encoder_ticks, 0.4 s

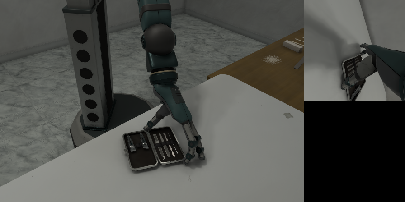R joints 71 93 44 4 -39, 281 -690 6, -32 -26 -91, 75 -65 -8, 96, tips 14 -9 124, 27 143 97, 2 123 115. Torso joints 807. Camera 275 -1113 451, -5 79 -61, 100 8 3
2861,3104,2554,2090,1600,96,14,-9,124,27,143,97,2,123,115,807

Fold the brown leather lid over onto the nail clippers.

2857,3090,2604,2032,1539,96,15,-7,125,27,143,97,3,122,116,807
